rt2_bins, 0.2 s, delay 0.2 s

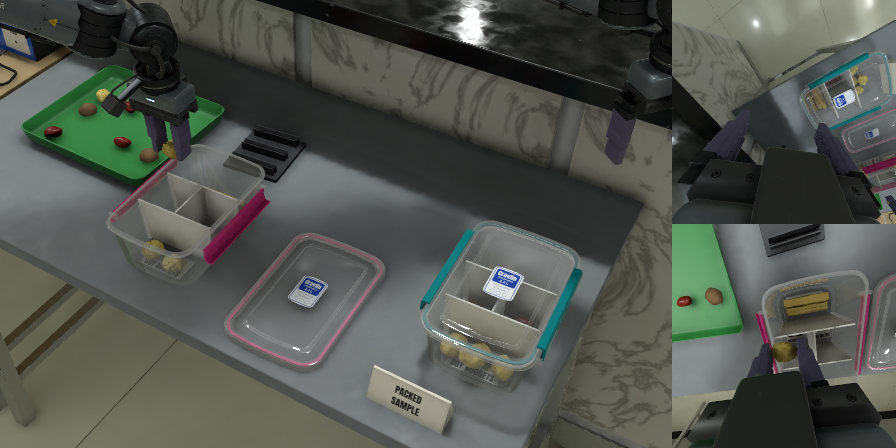R 37 -115 942, -2 3 -100, 75 66 0, 36. L 446 457 1100, 0 0 -100, 0 -100 0, 94. Base. Camera 1132 -232 1778, -68 25 -69, 34 94 1

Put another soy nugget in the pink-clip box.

0 167 122 127 125 125 128 163 128 128 128 128 128 128 0 128 128 128
